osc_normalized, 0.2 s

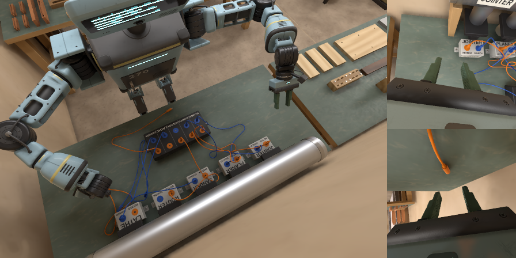R 404 -485 70, -49 -61 -63, 78 -63 1, 47. L 525 463 199, 61 -11 -79, -18 -98 0, 44. Base. Camera 725 -95 935, -34 19 -92, 45 89 2

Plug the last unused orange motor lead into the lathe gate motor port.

[-0.010, -0.001, -0.096, 0.002, -0.014, 0.039, 0.42, 0.000, 0.000, 0.000, 0.000, 0.000, 0.000, 0.20, 0.000, 0.000, 0.000]
